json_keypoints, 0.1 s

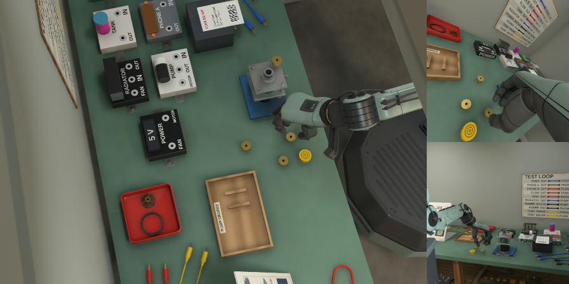R 537 -209 61, 0 0 -100, 45 -89 0, 30, tips 19 31 148, 30 81 150, 8 80 150, -13 48 79. Base. Camera 1047 186 1591, -20 -29 -94, -84 54 1
{"arm": {"points": [537.5, -208.1, 181.2, 526.3, -186.2, 61.1, 548.6, -230.8, 61.3], "thumb": [18.9, 31.5, 148.5], "index": [30.4, 80.6, 149.8], "middle": [7.7, 80.4, 149.6], "ring": [-13.3, 48.2, 79.5]}, "base": [0.0, 0.0, 0.000]}

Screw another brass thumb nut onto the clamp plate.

{"arm": {"points": [537.6, -208.1, 173.1, 526.1, -186.2, 53.1, 548.9, -230.8, 53.2], "thumb": [19.0, 31.3, 148.5], "middle": [7.7, 81.0, 149.5], "ring": [-13.3, 48.8, 79.2]}}
